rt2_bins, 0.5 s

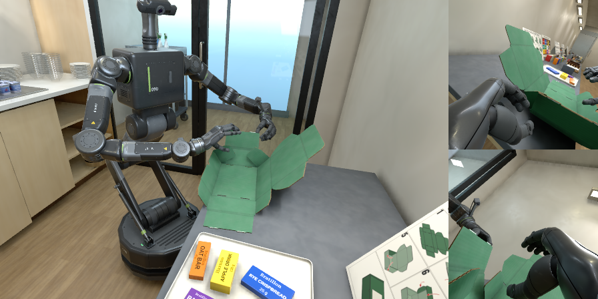R 469 47 142, 37 82 -44, 12 43 89, 72, tips 15 5 125, 21 92 126, 4 92 125, -13 93 122, -28 94 107. L 474 259 100, -1 -85 -52, -97 13 -19, 23, tips 15 -29 123, 24 -67 125, 6 -67 124, -10 -41 65, -21 -39 59. Base. Camera 1058 -705 557, -57 69 -43, 75 66 5

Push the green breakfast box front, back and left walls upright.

0 151 109 117 90 152 68 53 128 128 128 128 127 128 128 128 128 128 128 128 128 128 128 116 122 145 169 90 103 175 128 131 129 128 126 128 128 126 129 128 128 129 128 128 128 128 128 128
